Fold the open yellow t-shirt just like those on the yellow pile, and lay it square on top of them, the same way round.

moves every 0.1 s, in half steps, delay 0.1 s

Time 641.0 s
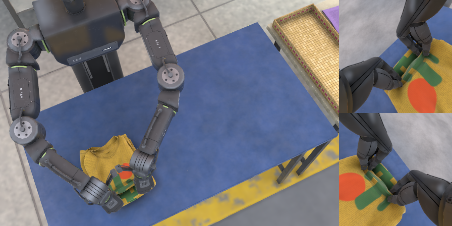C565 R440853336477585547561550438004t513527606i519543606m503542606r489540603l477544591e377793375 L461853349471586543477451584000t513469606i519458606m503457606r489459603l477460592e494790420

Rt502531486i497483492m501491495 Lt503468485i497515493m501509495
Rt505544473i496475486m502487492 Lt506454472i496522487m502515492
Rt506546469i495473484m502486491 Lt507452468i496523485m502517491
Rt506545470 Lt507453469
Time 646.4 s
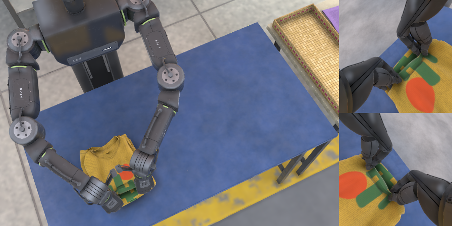C565 R440853336477586546561550438001t514529605i519544606m503542606r489539603l477540591e377793375 L461853349472586543477451584000t511458604i518461604m501455608r489461603l477461592e494790420

R506494494497500497500 L509492497496500499500
R507492493 L510492496496498499500t509461471
R507492493494500497500 L509492494494498497500
R507492493 L509492494
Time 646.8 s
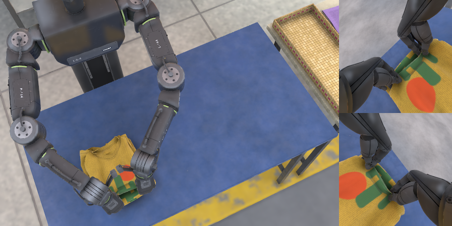C565 R441852335478586545562548438001t514530605i519544606m503542606r489539603l477540591e377792375 L462852347472587541476452585000t511458604i518461604m501455608r489461603l477461592e494790420

R507492493496502496500 L509492494496500499500
R507492493496502496500 L510492493496500499500
R506492494 L509492494496500499500i496523486
R504494496 L507492496496500499500
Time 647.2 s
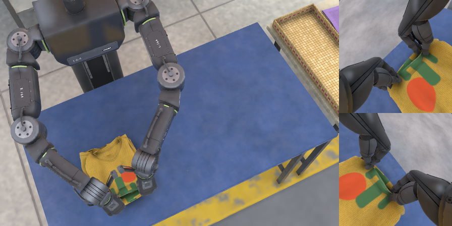C565 R443851333481588543562545436001t514530605i519544606m503542606r489539603l477540591e378792375 L464851346473588539475455586000t511458604i518461604m501455608r489461603l477461592e494789420

R503494497499500499500 L506494497496500499500
hold
R501496501499500499500
hold
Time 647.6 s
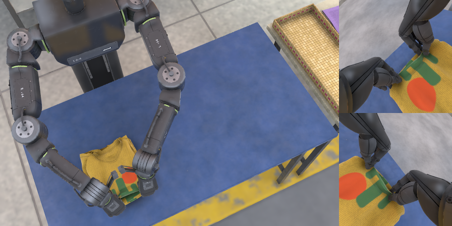C565 R443851332481588543563544436001t514530605i519544606m503542606r489539603l477540591e379792375 L465851345473589537475456587000t511458604i518461604m501455608r489461603l477461592e495789420

L501498504
Le497494500
hold
hold
L500498503
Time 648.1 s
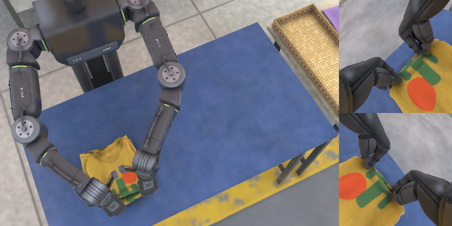C565 R444851332482589543563544436001t514530605i519544606m503542606r489539603l477540591e379792375 L465851345474589537475457587000t511458604i518461604m501455608r489461603l477461592e495788420

hold
R499498501
R500500500497500500500 L500498503497500500500
L501500501
R503500500496500499500 L503500503496498499500
R501500499496500496500 L503502503496498499500
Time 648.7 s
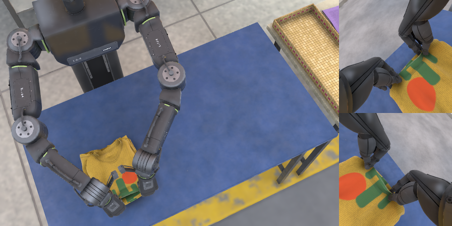C565 R444851331482589542563543435001t514530605i519544606m503542606r489539603l477540591e379792375 L465850345474589536475457587000t511458604i518461604m501455608r489461603l477461592e495788420

R503500497494502494500 L503502503494498497500
R503502497494502494500 L503502503494500497500
R503502497 L504500501494500497500
R503500497496500496500 L504500501494500497500
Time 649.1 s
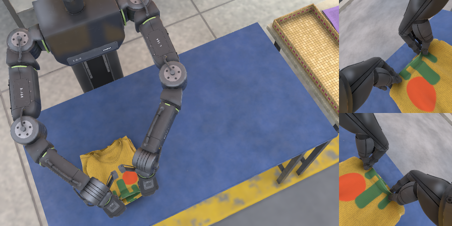C565 R444851331484590540563540434001t514530605i519544606m503542606r489539603l477540591e378792375 L465851344474591534474460588000t511458604i518461604m501455608r489461603l477461592e496788421

hold
R503498500 L501500504497498500500
Re507494501
hold
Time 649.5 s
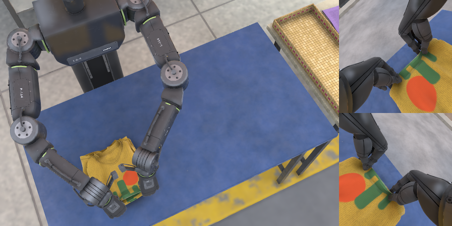C565 R445852330486591538564538433001t514530605i519544606m503542606r489539603l477540591e378793375 L466851344475592531473462589000t511458604i518461604m501455608r489461603l477461592e498788421

hold
hold
R497500503
hold
hold
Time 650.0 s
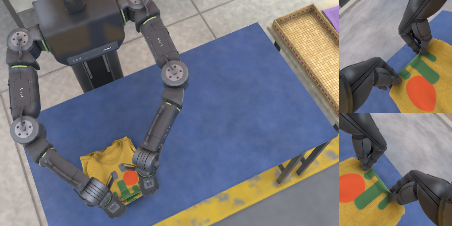C565 R445852330486591538564538433001t514530605i519544606m503542606r489539603l477540591e378792375 L466851344475592531473463589000t511458603i518461604m501455608r489461603l477461592e498788422

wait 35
R499500501t505543473i496473485m502486492l500501500 L500500500t508463474i496521487m504518490l499499500
R500500500t503529485i498486493m501496496r499507501l498506501 L501500499t505479487i498508496m502508494r499492501l497492501
R501500499t500503497i499506499m500512500r499517501l498517502 L503500497t502505499i500488502m501490499r498480502l496481501
R504498499t499486500i500516500m500516500r500520500l500522500 L503498497t502523501i501478501m501486499r500479500l500475500
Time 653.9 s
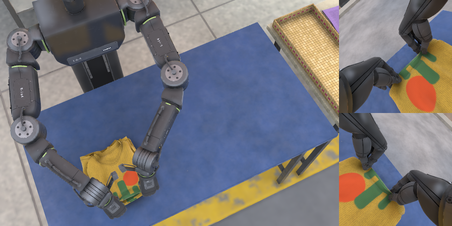C565 R445852329486591538564538433001t514531605i515546606m503544606r489543603l475543592e378792375 L466852344475592531473462589000t510457603i516459605m501453608r489458603l475456593e497788421

R504498499t499482500i503517499m501519499r501513499 L503498497t504527502i501481501m502484498r501487499l502483499
R504498499t499482501i502515499m501512499r501508499 L501498496t504526501i501484500m502489498r502493498
R504496499t499493500i501506499m500506499r501505499l501504499 L501498496t501512500m502496498r501496499
R506496497t500499500i500501500m500501500l501502500 L501496496t500503500m501500500
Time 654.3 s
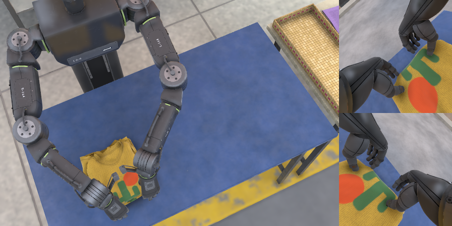C565 R446852329486591538564538433035t513515604i518563605m504563605r489560603l476563592e380792375 L466852343475592531473462589033t513483604i517439606m503437605r489440602l476436592e496788421

R506494497i500498500m500499500 L501494496r500498500
R506490497 L503490497
R503484500t500501500i500499500 L501486499
R501478501 L499480501
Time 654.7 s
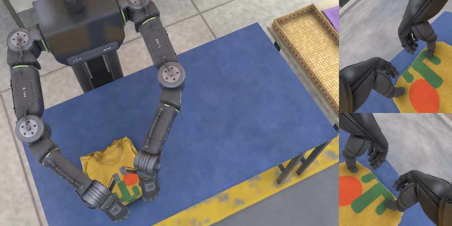C565 R447851328486591538564538433034t513516604i518562605m503562605r490563602l477564592e382792376 L467851341475592531473462589034t513484604i518437605m504438606r490437602l476436592e495788420

R499474504497500500500 L500476503499500499500
R497472506496502499500 L499472504496500499500
R496464507494502497500 L500464506494500497500
R496458510494502494500 L499458507493500499500
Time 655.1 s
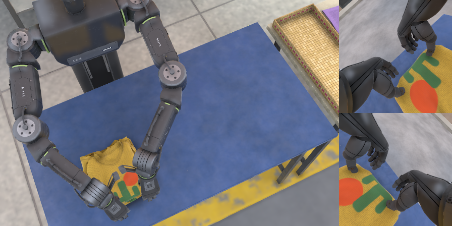C565 R447847328486592537564537432034t513516604i518562605m503562605r490563602l477564592e381790375 L467847341475592530473464589034t513484604i518437605m504438606r490437602l476436592e496787420

R491458514494500494500 L496458510492500497500
R489462520494500494500 L494462514492500497500
R486468525494500494500 L491468520492500497500e523476509
R481474530494500494500 L487474527493500499500
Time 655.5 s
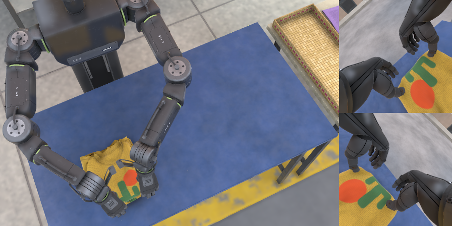C565 R445841330489594533565532431034t513516604i518562605m503562605r490563602l477564592e374787374 L466841343477594525472469591034t513484604i518437605m504438606r490437602l476436592e500783422

R477478537494500494500 L483478534493500499500
R474480542494500494500 L480482539493500499500
R470482549494498494500e438492502 L476484546492500497500
R467484555494498494500e435490505 L473486552493500496500
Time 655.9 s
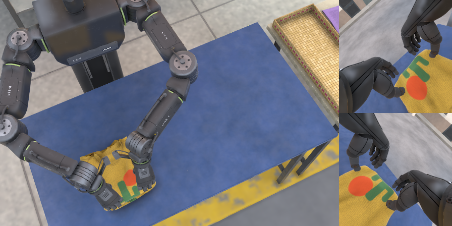C565 R442837335493595530566527429034t513516604i518562605m503562605r490563602l477564592e364786374 L463837348478595521472473592034t513484604i518437605m504438606r490437602l476436592e505779425

R463488559496498496500 L468488559494502497500
R460488565496500496500 L463488565493502499500
R456490569496500496500 L460490570493502499500e524488516
R454492573496500496500 L457494576493500499500e521488516
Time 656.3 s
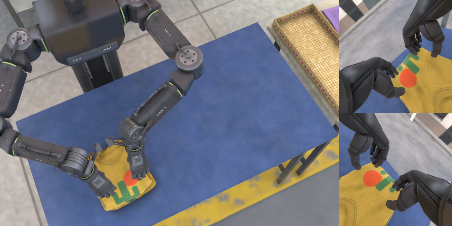C565 R436835345495596526567522429034t513516604i518562605m503562605r490563602l477564592e352785375 L458835357480597517472478593034t513484604i518437605m504438606r490437602l476436592e510777428

R456494572496498496500 L460496573494500497500e514488511
R460496565496498496500 L464496566496500499500
R467498552 L471496554
R476498541499500499500 L478498541497500500500
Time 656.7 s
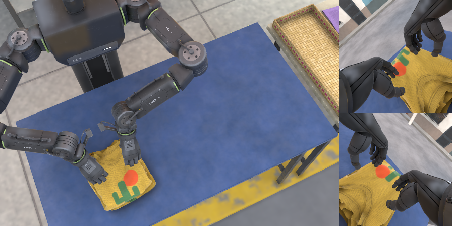C565 R429834356498597523568518429034t513516604i518562605m503562605r490563602l477564592e340784379 L451834369481597513471482594034t513484604i518437605m504438606r490437602l476436592e513775430

R486500525 L487500527
L494500514
hold
hold
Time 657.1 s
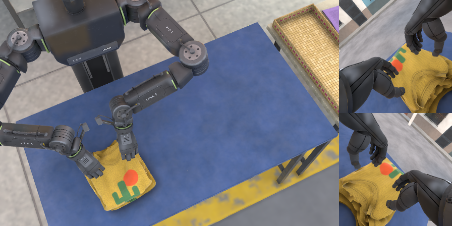C565 R426835360498597522568518429034t513516604i518562605m503562605r490563602l477564592e336785380 L449834373481598512471483594034t513484604i518437605m504438606r490437602l476436592e514775431

hold
hold
R501496501
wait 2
R503498503
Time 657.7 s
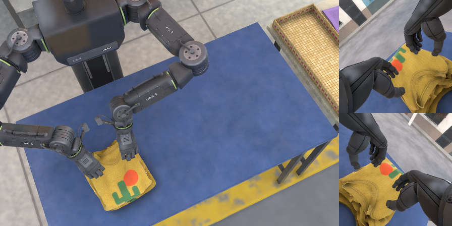C565 R426834360498597523568518429034t513516604i518562605m503562605r490563602l477564592e336785380 L449834373481598512471483594034t513484604i518437605m504438606r490437602l476436592e514775431

hold
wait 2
R497502506 L499502507503500500500e499494499
R493506510501502501500 L496506513e493488496
R487510515503502503500e494500503 L493510518506498500500e492484494
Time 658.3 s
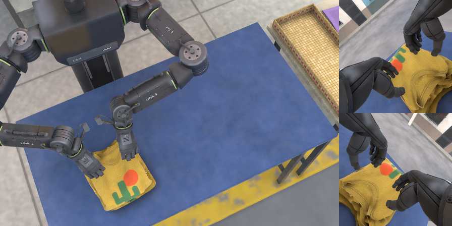C565 R426834360498597523568518429034t513516604i518562605m503562605r490563602l477564592e336784380 L449835373481597512471483594034t513484604i518437605m504438606r490437602l476436592e514775431

R483516520506504506500 L491514523506496500500e492486494
R481520521507504507500 L490520527508496503500
R481528524507506510500 L490528530510494501500
R484532521507506510500 L491532525511494503500
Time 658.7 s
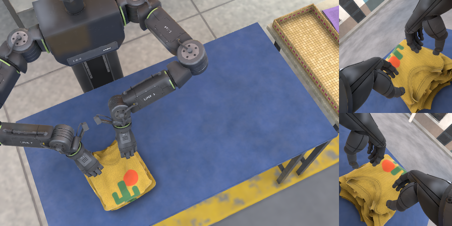C565 R424837363496597525566521428034t513516604i518562605m503562605r490563602l477564592e335785381 L447837376481597515470479593034t513484604i518437605m504438606r490437602l476436592e513773430

R489534517506506509500 L494534520510494501500
R493536510 L497538514507496501500
R496538507503502503500 L499538510
R497536506 L499536507
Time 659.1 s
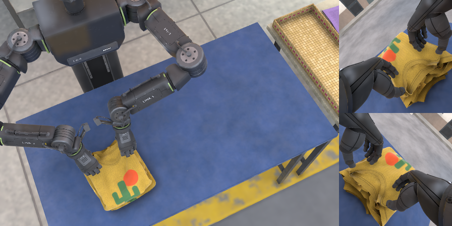C565 R421843366493595529562527427034t513516604i518562605m503562605r490563602l477564592e335787381 L446843380479596520467474591034t513484604i518437605m504438606r490437602l476436592e512776429

R499532504 L497532506
R500526506 L499526504
R501520504 L499520504
R500512506
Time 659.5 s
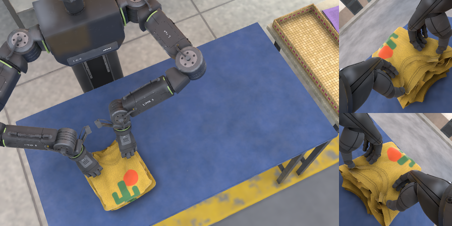C565 R421849366492595530562528427034t513516604i518562605m503562605r490563602l477564592e335790381 L446849381479596521467473590034t513484604i518437605m504438606r490437602l476436592e511780429

L500504506500500500500
R497500508 L497500508
R496498510 L494500511
R493498513 L494500511
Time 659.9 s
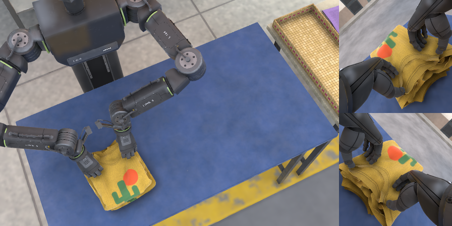C565 R421850367492595530562528427034t513516604i518562605m503562605r490563602l477564592e335790382 L446850381479596521467473590034t513484604i518437605m504438606r490437602l476436592e511781429

R493500513 L494500511
R494500511 L497500511e500496500
L496498510e499494499
R499498507 L499498507
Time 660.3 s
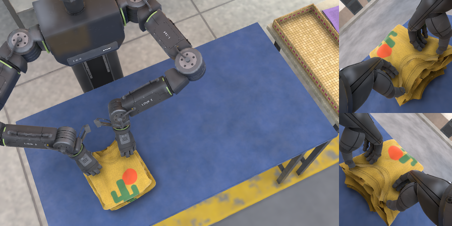C565 R420850368492595530562528427034t513516604i518562605m503562605r490563602l477564592e334790382 L445851383479596521467473590034t513484604i518437605m504438606r490437602l476436592e511781429

hold
hold
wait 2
L499500504
R500498506 L497500506
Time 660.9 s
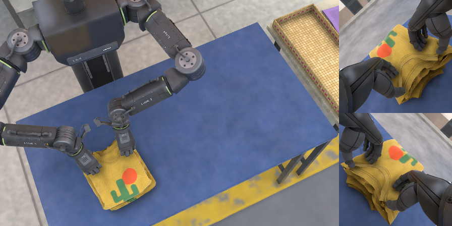C565 R419850369492595530562528427034t513516604i518562605m503562605r490563602l477564592e334790382 L444850383479596521467473590034t513484604i518437605m504438606r490437602l476436592e511780429

R497498508 L497500508
R494498511 L496498510
R496500510 L496498510
R497500508 L497498508
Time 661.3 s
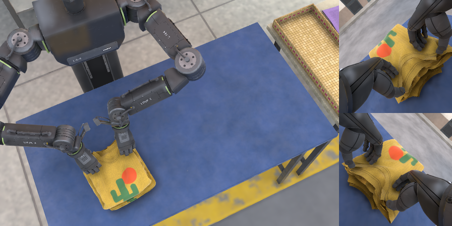C565 R419850370492595530562528427034t513516604i518562605m503562605r490563602l477564592e333790383 L444850384479595521467473590034t513484604i518437605m504438606r490437602l476436592e511780429

R499500507
R499498504
R500492503 L500492503
R500484503 L500486503
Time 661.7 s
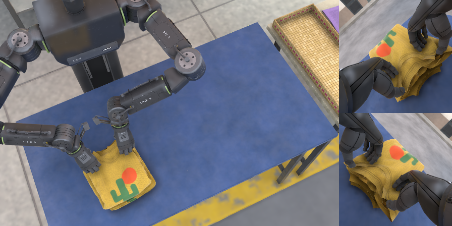C565 R419850371492595530562528427034t513516604i518562605m503562605r490563602l477564592e333790383 L443850385479595521467473590034t513484604i518437605m504438606r490437602l476436592e511780429

R501476501e501494499 L500476503e500478500
R501468501e500484497 L501468501e497466500
R504462496e503478494 L503460497e499452499
R507456493 L506456492e497452500
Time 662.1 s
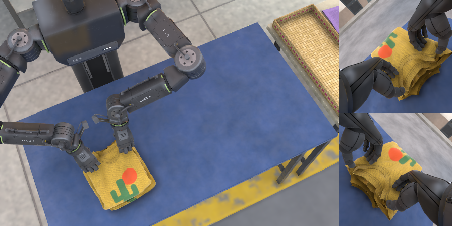C565 R419846370492595530562528427034t513516604i518562605m503562605r490563602l477564592e332789383 L443846385479596521467473590034t513484604i518437605m504438606r490437602l476436592e511777428

R511452486 L509454483e499462501
R517452480 L513454476
R521456473 L517456469
R526458469 L520458463
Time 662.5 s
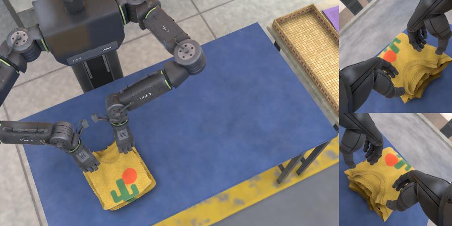C565 R421839367492595530562528427034t513516604i518562605m503562605r490563602l477564592e334785382 L445839381479595521467473590034t513484604i518437605m504438606r490437602l476436592e511770429

R527464468 L520464463
R526470469 L519470465
R521478473 L516478470
R517484480 L511484477
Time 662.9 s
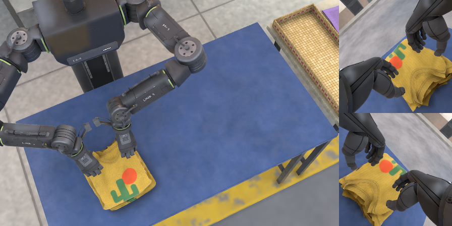C565 R425833362492595530562528427034t513516604i518562605m503562605r490563602l477564592e338783379 L448833375479595521467473590034t513484604i518437605m504438606r490437602l476436592e511768429

L507490487
hold
R501498501
hold
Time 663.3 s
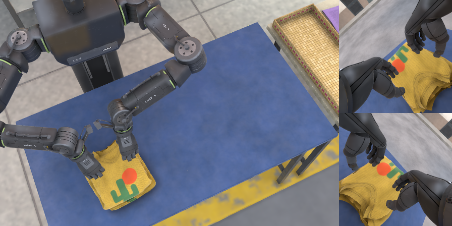C565 R426832359492595530562528427034t513516604i518562605m503562605r490563602l477564592e341782378 L449832372479595521467473590034t513484604i518437605m504438606r490437602l476436592e511767429

hold
R497496503499500499500t500494500i500506500m500506500r500506500l500506500 L503496506t499505500i500495500m500494500r500494500l501494500
R494492503t500488500i500512500m500512500r500512500l500512500 L504492510499500499500t499511500i500489500m500489500r500489500l501488499
R487486504496500499500t500484500i500516500m500516500r500516500l500515498 L507486516496500499500t500516500i500484500m500484500r500485500l500485498
R483480506494500497500t500482500i500517500m500517500r500517500l500514496 L510480521t500518500i500483500m500483500r500485500l500486496
R479474507494500497500t500483499i500514500m500517500r500514500l500511495 L513476527494500497500t500517499i500487500m500483500r500486500l500488495
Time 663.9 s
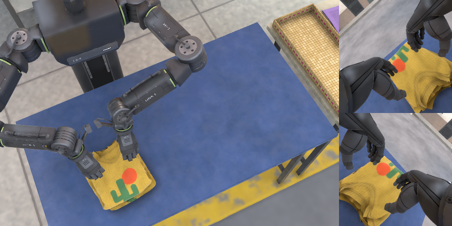C565 R426831359493595529562527427055t513506605i518573605m503573605r490574602l477576591e339782379 L450831373479596520467474591054t512493605i518427606m504427606r489427602l477425591e512766430

R476470507493500496500l500508496 L515472530493500496500i500492499l500492496e517472520
R473468507493500496500i500505499r500506500 L517470534493500496500i500495499r500493500e518462524
R470468507493500496500 L517468534493502496500m500498499e515452527
R470468507494498494500 L517468534493502496500r500497500e517458528
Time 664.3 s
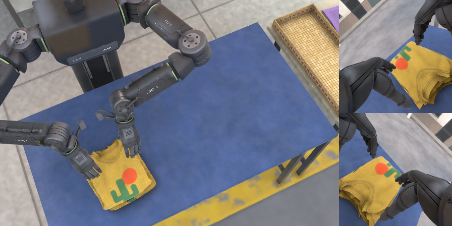C565 R422826360495597525563522425081t513490603i518588605m503590606r490588602l477587586e334780381 L452826377481597516466478592081t512510603i518413605m504411606r489413603l477413586e515762433

R470468507493498496500 L517468534493500496500e515466527
R473468507493500496500 L518468533492500497500
R473468507493500496500 L518468533492500497500
R473468507493500496500 L518468533493500496500e517468531
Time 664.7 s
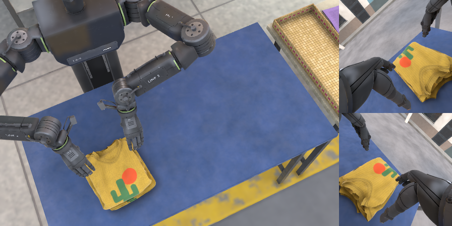C565 R417821361498598521564517425081t513489603i518589604m503590605r490590602l477588586e328779384 L455821383484598512466483593081t512510603i518411604m504410605r489410603l477413586e518756438

R472468508493500496500 L517468534493500496500e510456533
R470468507493500496500 L517468534493500496500e510458533
R470468507494500494500 L517468534493502496500e514470534
R475472505494498494500 L517472531493502496500e514480531
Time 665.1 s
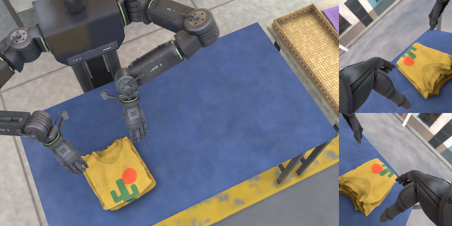C565 R412816361501599517564512424081t513489603i518589604m503590605r490590602l477588586e323777388 L458816388485599507466488593081t512510603i518411604m504410605r489410603l477413586e520750444

R479476507494498497500 L514476528
R484480504496500499500 L510480521496500499500
R487484504496500499500 L507486516
L504492510499500499500
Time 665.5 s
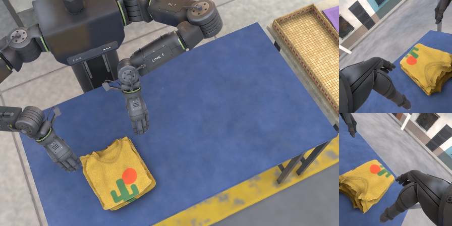C565 R408811362503599513565508424081t513489603i518589604m503590605r490590602l477588586e318776391 L461812392487599504467492594081t512510603i518411604m504410605r489410603l477413586e523747449

L503496506
hold
hold
hold
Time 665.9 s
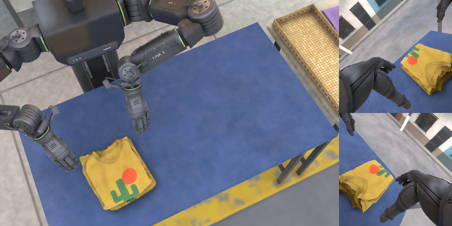C565 R407810362503599512565507424081t513489603i518589604m503590605r490590602l477588586e317776392 L461811393488599503467493594081t512510603i518411604m504410605r489410603l477413586e523746450

hold
hold
hold
hold
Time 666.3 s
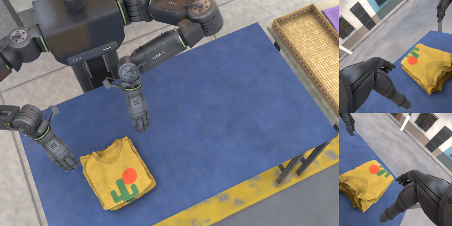C565 R407810362503599512565507424081t513489603i518589604m503590605r490590602l477588586e317776392 L461811393488599503467493594081t512510603i518411604m504410605r489410603l477413586e523746450

hold
hold
hold
hold
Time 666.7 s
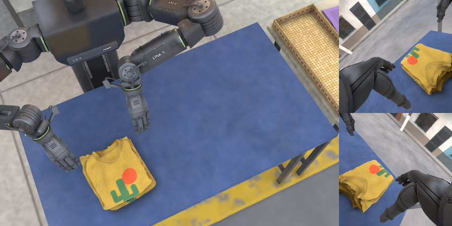C565 R407810362503599512565507424081t513489603i518589604m503590605r490590602l477588586e317776392 L461811393488599503467493594081t512510603i518411604m504410605r489410603l477413586e523746450

done
